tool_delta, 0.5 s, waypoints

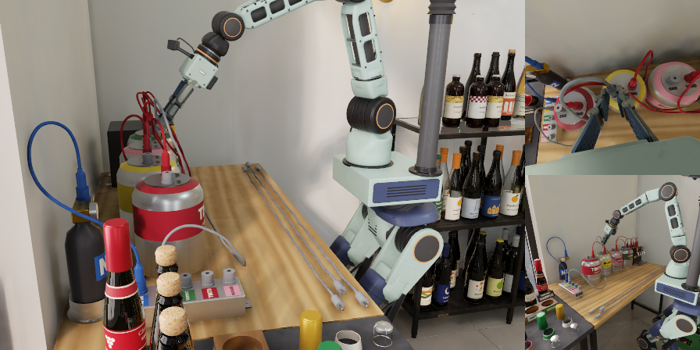R -244 233 1218, -57 80 -16, -32 -4 95, 16. Base. Camera 551, 0 29 96, 100 0 0

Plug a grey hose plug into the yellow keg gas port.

R514504531500508507484 B500500500
